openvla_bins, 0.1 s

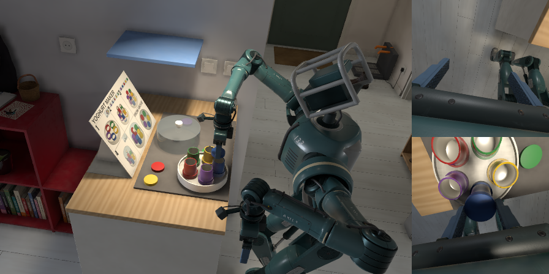R 50 54 1439, -8 80 60, 13 -59 80, 54. L 115 311 1077, -7 79 60, 13 -59 80, 110. Base. Camera 1065, 7 -79 -60

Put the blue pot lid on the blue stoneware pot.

130 131 130 128 128 128 99 128 128 128 128 128 128 255 128 128 128
